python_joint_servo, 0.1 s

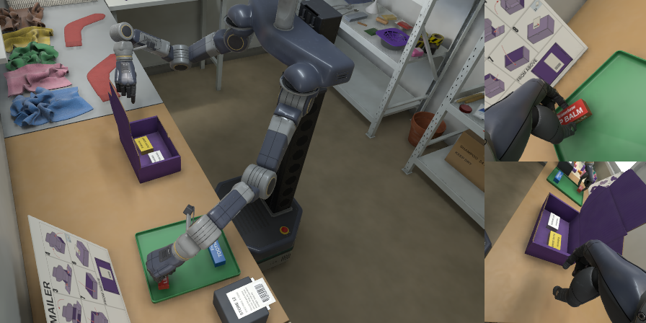R joints 41 59 -39 78 76 -105 -55, 516 -230 133, 0 0 -100, 24 97 0, 22, tips 15 21 125, 15 72 125, 6 43 74, -10 40 66, -21 39 59. L joints 37 62 -9 39 35 -75 -48, 640 473 41, 0 0 -100, -96 26 0, 14, tips 15 -26 124, 15 -66 125, 7 -44 65, -10 -41 57, -22 -41 52. Torso joints 532. Base. Camera 771 1018 1087, -37 -59 -72, -89 45 10
right.servo_j([0.721, 1.033, -0.686, 1.365, 1.331, -1.831, -0.954])
right.gripper.move(0.022)
right.move_thumb(0.015, 0.021, 0.125)
right.move_index(0.015, 0.072, 0.125)
right.move_middle(0.006, 0.043, 0.074)
right.move_ring(-0.010, 0.040, 0.066)
right.move_little(-0.021, 0.039, 0.059)
left.servo_j([0.650, 1.082, -0.156, 0.685, 0.612, -1.312, -0.834])
left.gripper.move(0.014)
left.move_thumb(0.015, -0.026, 0.124)
left.move_index(0.015, -0.066, 0.125)
left.move_middle(0.007, -0.044, 0.065)
left.move_ring(-0.010, -0.041, 0.057)
left.move_little(-0.022, -0.041, 0.052)
torso.move(0.532)
base.move(0.000, 0.000, 0.000)

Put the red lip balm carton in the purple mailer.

right.gripper.move(0.021)
right.move_thumb(0.016, 0.021, 0.125)
right.move_middle(0.006, 0.044, 0.075)
left.servo_j([0.657, 1.058, -0.160, 0.812, 0.597, -1.395, -0.768])
left.gripper.move(0.001)
left.move_thumb(0.016, -0.036, 0.122)
left.move_index(0.017, -0.056, 0.123)
left.move_middle(0.007, -0.044, 0.064)
left.move_ring(-0.010, -0.041, 0.056)
left.move_little(-0.021, -0.041, 0.052)
